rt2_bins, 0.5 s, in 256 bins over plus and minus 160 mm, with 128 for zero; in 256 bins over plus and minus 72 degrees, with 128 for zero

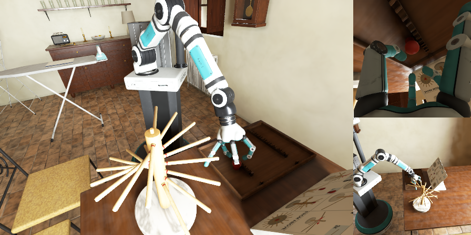R 508 529 72, 33 28 -90, 69 58 43, 48, tips 0 -32 133, 112 -36 130, 19 26 134, -19 26 133, -113 -36 129. Base. Camera 1008 452 589, -80 -24 -55, -24 97 -7

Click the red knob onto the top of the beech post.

0 106 124 128 129 128 127 177 128 128 128 128 128 128 128 128 128 128 128 128 128 128 128 128 128 128
